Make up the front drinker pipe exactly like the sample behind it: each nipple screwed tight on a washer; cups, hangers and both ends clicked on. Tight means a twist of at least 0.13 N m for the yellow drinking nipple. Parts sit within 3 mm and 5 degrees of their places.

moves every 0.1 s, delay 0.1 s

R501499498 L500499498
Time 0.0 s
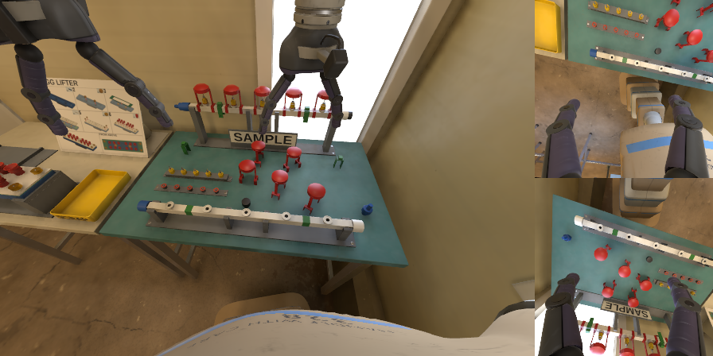C549 R514547327500600500401500487126t500426646i500574647e553479283 L440536311500600500599500513126t500575646i500426647e422473256

R501496498e498500503 L500496498e502497500
R500489498e496497507 L501489498e503488497
R500480499e495491509 L501480499e504479494
R501475499e495485506 L501475499e505475494
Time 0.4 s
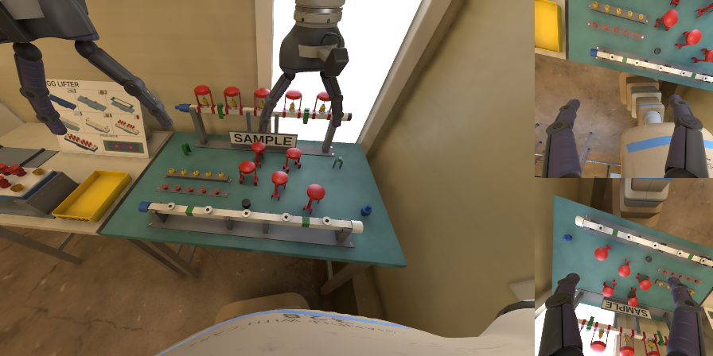C549 R514547327500600500401500487126t500426646i500574647e552481284 L440535311500600500599500513126t500575646i500426647e423473255

R501476498e495481502 L501475498e504475495
R500480498e497481502 L500479498e501477496
R500487499e498487503 L500486499e500484497
Le501493499
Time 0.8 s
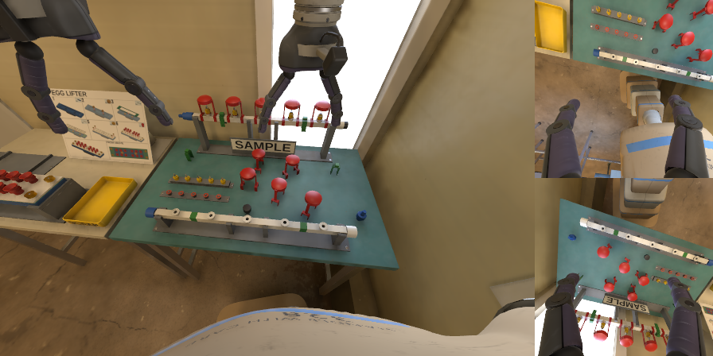C549 R514547328500600500401500487126t500426646i500574647e551482287 L440536311500600500599500513126t500575646i500426647e424471252

hold
R501499498
hold
hold
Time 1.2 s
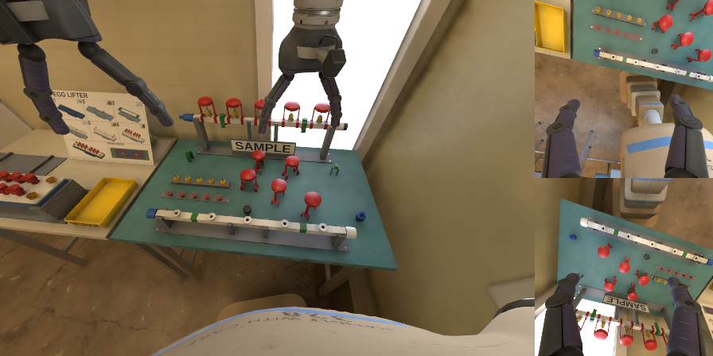C549 R514547327500600500401500487126t500426646i500574647e551482287 L440536311500600500599500513126t500575646i500426647e424470251

hold
hold
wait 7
B500501497
B499505486
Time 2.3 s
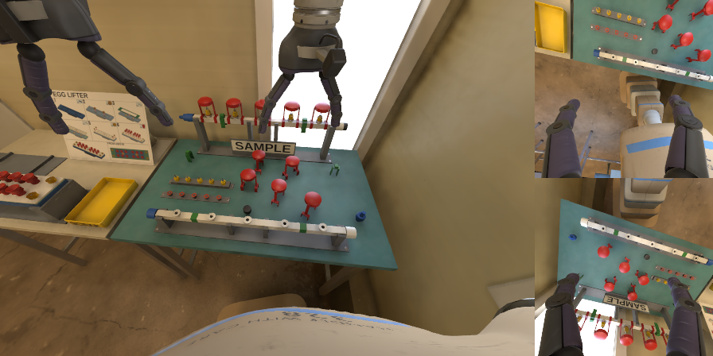C549 R514547327500600500401500487126t500426646i500574647e551482287 L440536311500600500599500513126t500575646i500426647e424470251

B497510470
B496516453
B496520441
B495523434
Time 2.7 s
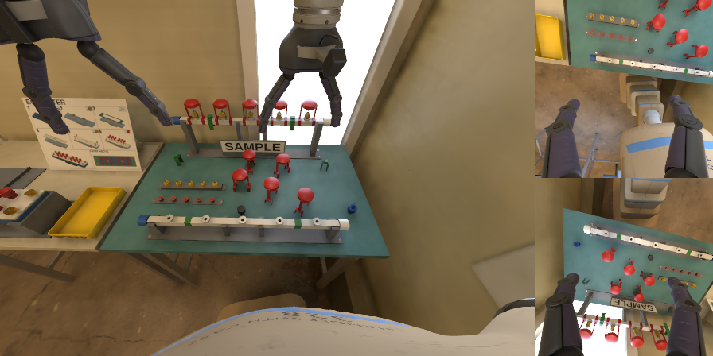C549 R514547327500600500401500487126t500426646i500574647e551482287 L440535311500600500599500513126t500575646i500426647e424470251

B495524431
B495524430
B496522435
B496518447
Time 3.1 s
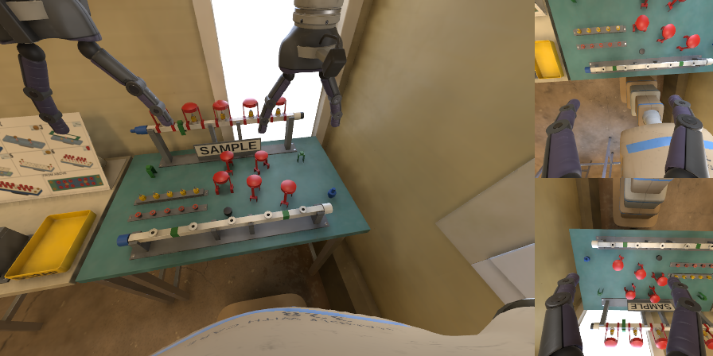C549 R514547328500600500401500487126t500426646i500574647e552482287 L440536311500600500599500513126t500575646i500426647e424470252

B497513462
B498507479
hold
L502499499
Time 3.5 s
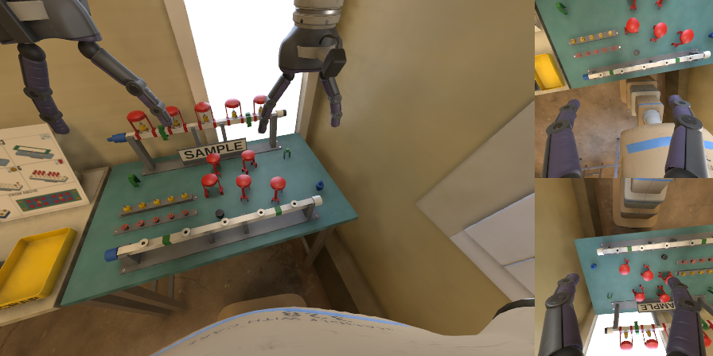C549 R514547328500600500401500487126t500426646i500574647e552482287 L440536311500600500599500513126t500575646i500426647e424470252

hold
hold
hold
L494508499500497500500t500495500i500506500
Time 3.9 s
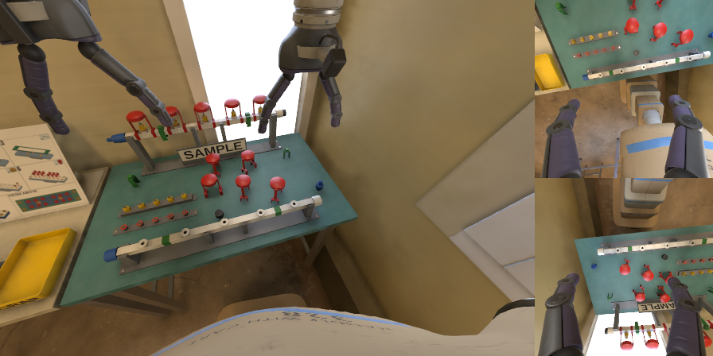C549 R514547327500600500401500487126t500426646i500574647e551482287 L440536311500600500599500513126t500575646i500426647e424470251

L487519500500493500500t500488500i500512500e479508513
L478532502500488500500t500488500i500512500e464516521
L471540503500485500500t500490500i500511500e455523525
L468544503500483500500t500493500i500511500e456525522
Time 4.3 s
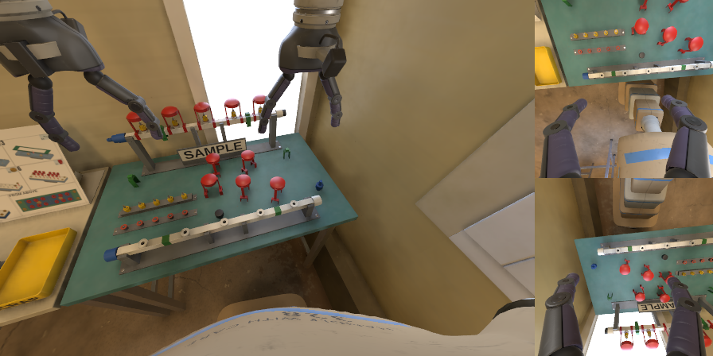C549 R514547328500600500401500487126t500426646i500574647e551482287 L433545313500600500597500525108t500563646i500438647e415473256

L467546502500483501500t500495500i500511500
L468546502501483501500t500495500i500511500
L469546502501483501500t500494500i500511498
L469545503501483500500t500493500i500511494
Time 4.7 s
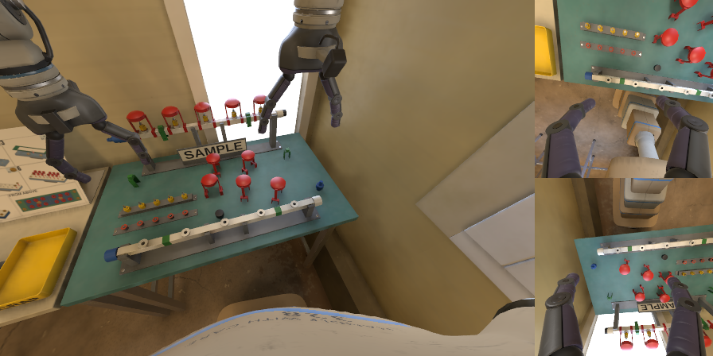C549 R514547327500600500401500487126t500426646i500574647e552482287 L418568314500600500586500551085t500554646i500453647e395486264

L469544503500483500500t500492499i500512488e473533513
L469545503500483500500t500492499i500512486e474535512
L468546503501483501500t500492495i500511489e475538511
L469544503501483501500t500492492i500510494
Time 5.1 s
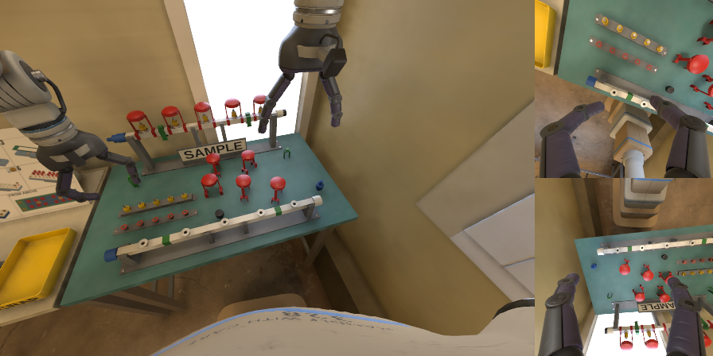C549 R514547327500600500401500487126t500426646i500574647e552482286 L405587316500600499571500570058t500544645i500469632e384500268

L469545503501483501500t500491489i500509498e481537507
L469545503501483501500t500488488i500505500e484538507
L468546503501483500500t500490492i500503500e485539505
L469544504501483500500t500493496e489538505
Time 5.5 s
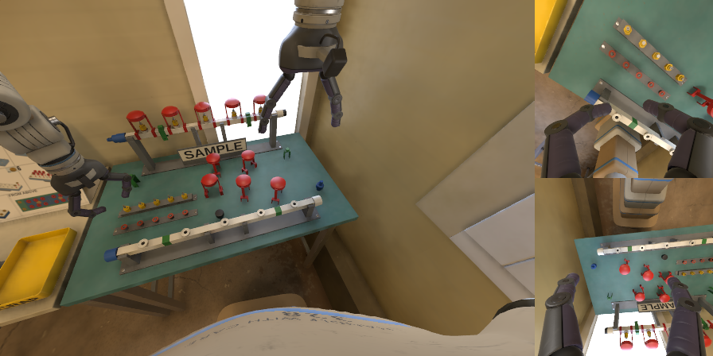C549 R514547327500600500401500487126t500426646i500574647e552482287 L393605318500600499554501584039t500532632i500476630e378512270

L469544503501483501500t500495499e492539505
L471541503501484501500t500495500e496535505
L475538502501486500500t500501501i500505499e499531505
L482533502501490500500t500497500i500501500
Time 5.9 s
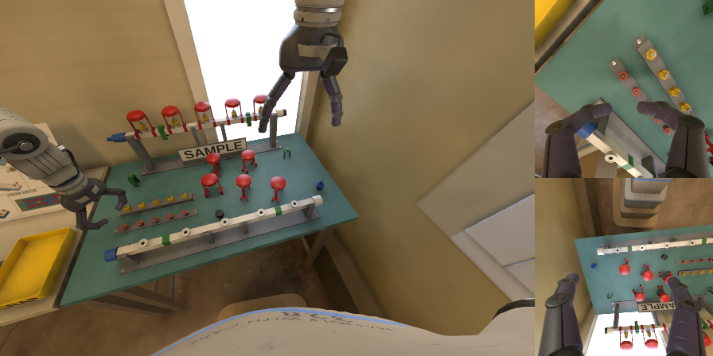C549 R514547327500600500401500487126t500426646i500574647e552482286 L380623320500600499532501595031t500525630i500477630e374526271

L489526501501494501500
L496518500501497501500t500497499
L500511500
L502506499
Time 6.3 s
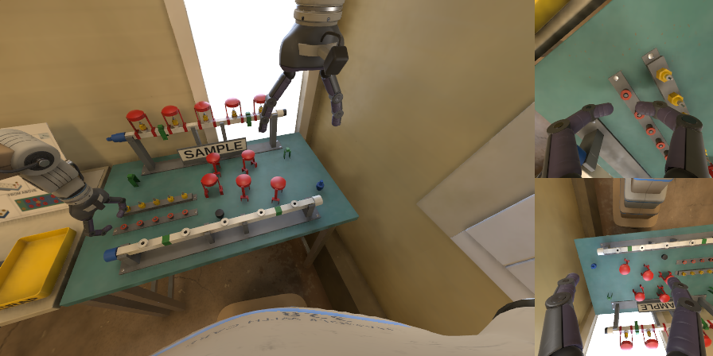C549 R514547327500600500401500487126t500426646i500574647e552482286 L375634321500600500525500597028t500523630i500478630e375535273

L502502499e502507501
L501499499500500500500e502506502
Le502506502
Li500499500
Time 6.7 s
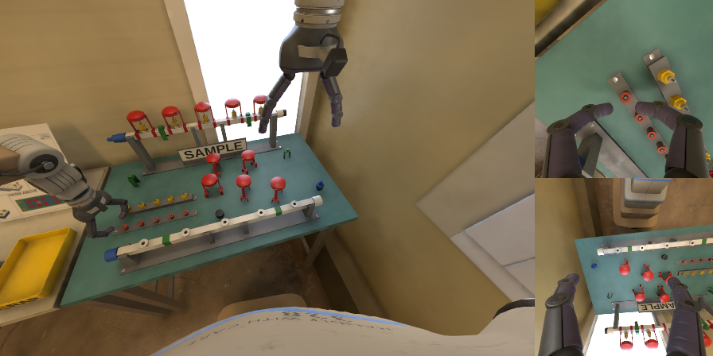C549 R514547327500600500401500487126t500426646i500574647e552482286 L375636321500600500525500597028t500523630i500478630e375538273

hold
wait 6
L503497498
hold
L502497498
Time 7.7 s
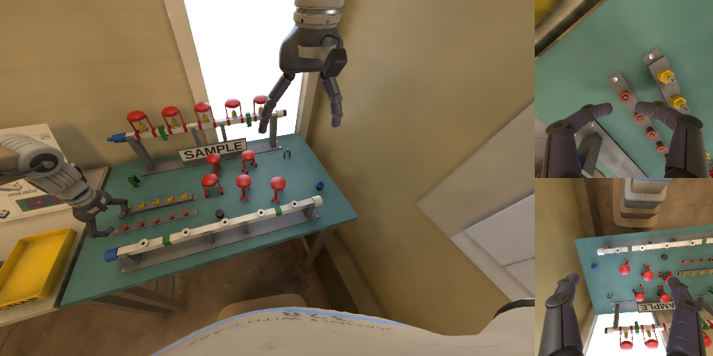C549 R514547327500600500401500487126t500426646i500574647e552482287 L376635321500600500525500597029t500523630i500477630e375538273

hold
hold
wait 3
L501505499
L501512499
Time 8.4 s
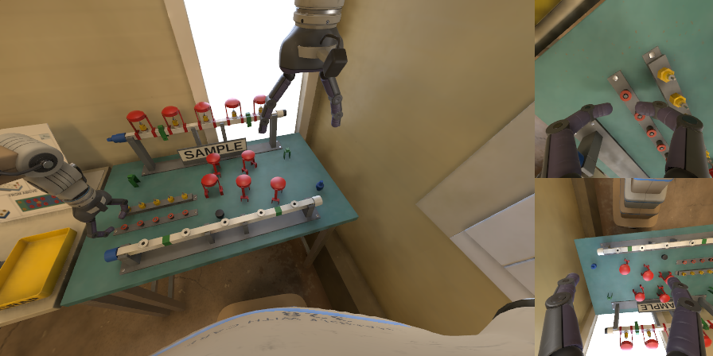C549 R514547327500600500401500487126t500426646i500574647e552482287 L376635321500600500525500597029t500523630i500477630e374538273

L501515499
L502514499
L501509500
L501504499
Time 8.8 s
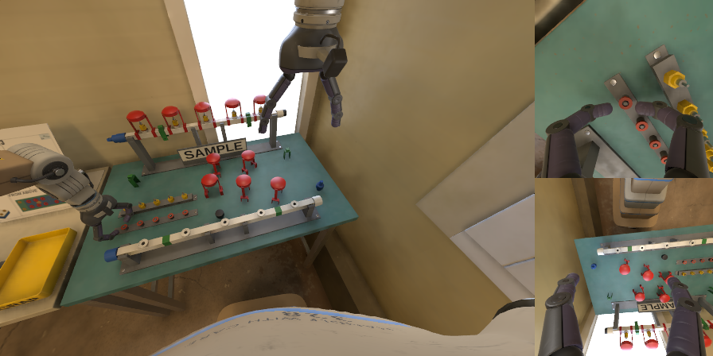C549 R514547327500600500401500487126t500426646i500574647e552482287 L376642321500600500525500597029t500523630i500477630e376542274

hold
hold
hold
Lt500495500i500505500
hold
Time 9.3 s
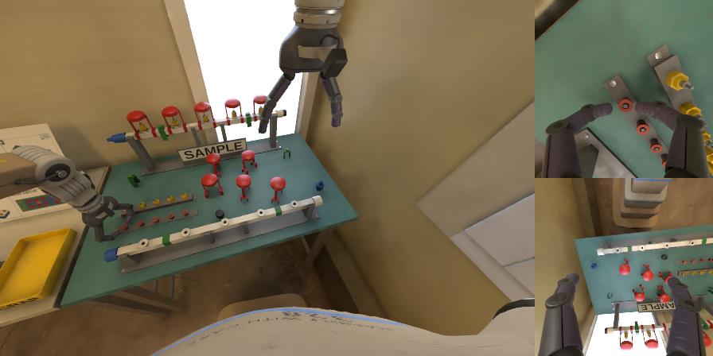C549 R514547327500600500401500487126t500426646i500574647e552482287 L376643321500600500525500597029t500523630i500477630e376543274

hold
Lt500497500i500505500
Li500505500
Lt500498500i500505500
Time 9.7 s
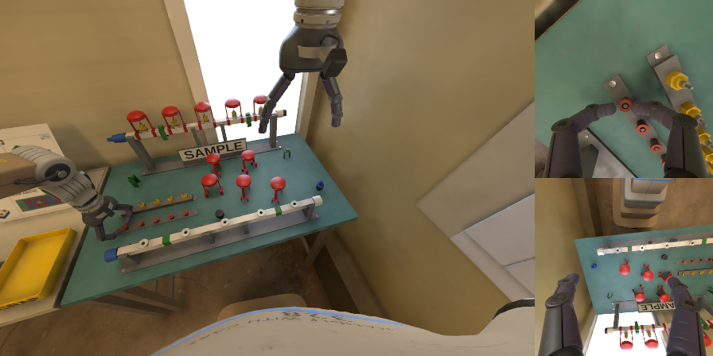C549 R514547327500600500401500487126t500426646i500574647e552482287 L376643321500600500525500597016t500517630i500484630e376543274

Lt500497500i500505500
Lt500497500i500505500
Lt500501500i500501500
L501498499t500499498i500504497
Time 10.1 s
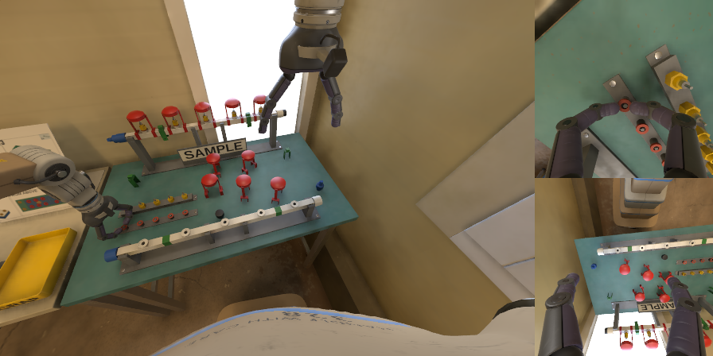C549 R514547327500600500401500487126t500426646i500574647e552482287 L376643321500600500525500597012t500516631i500487631e376543274

L501491499t500497497i500507496
L502481498t500495497i500507496
L506474496500498500500
L511473493500495500500t500494497i500508496
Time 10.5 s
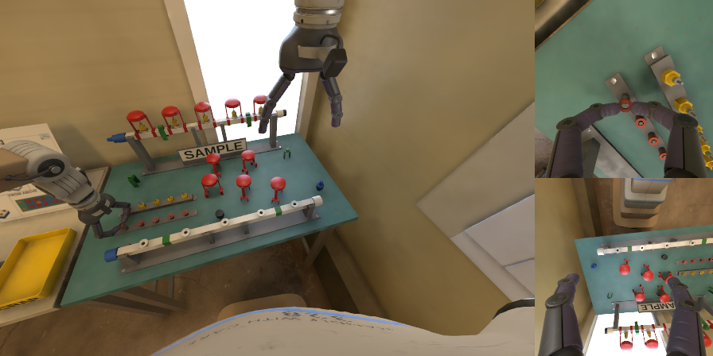C549 R514547327500600500401500487126t500426646i500574647e552482286 L376637320500600500524500597012t500517630i500487630e375539273

L520470488500491500500
L529467482500487500500
L535465479499484500500e495481492
L537467478499483500500e498478495
